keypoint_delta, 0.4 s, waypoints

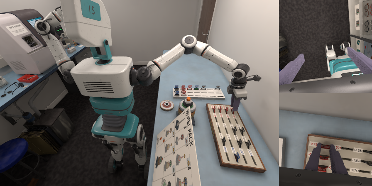R 522 625 562, 19 98 -4, -21 0 -98, 25. L -349 267 991, 0 100 0, 98 0 -20, 128. Base. Camera 700, -7 62 78, 99 11 0

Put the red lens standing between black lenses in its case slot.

R500509500495499476505499524 L499500500 B500500500
